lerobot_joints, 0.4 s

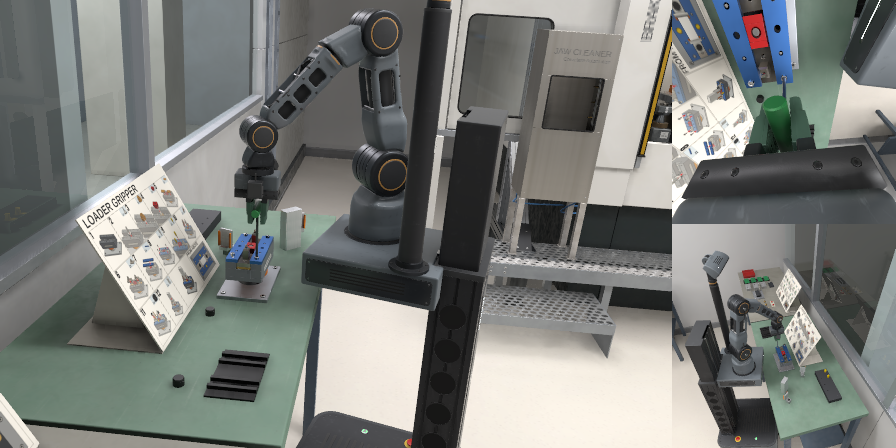R joints -43 2 134 0 44 115, 285 209 1061, 0 0 -100, -95 -30 0, 17. Torso joints 591. Base. Camera -262 1348 1516, 28 -89 -34, -94 -32 6
{"j1.pos": -42.6, "j2.pos": 2.1, "j3.pos": 134.1, "j4.pos": 0.3, "j5.pos": 44.0, "j6.pos": 114.9, "grip.pos": 18, "t1.pos": 591.2, "forward.pos": 0.0, "left.pos": 0.0, "turn_left.pos": 0.0}

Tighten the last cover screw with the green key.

{"j1.pos": -42.8, "j2.pos": 0.1, "j3.pos": 132.8, "j4.pos": -0.2, "j5.pos": 47.4, "j6.pos": 103.8, "grip.pos": 0, "t1.pos": 591.3, "forward.pos": 0.1, "left.pos": 0.0, "turn_left.pos": 0.0}
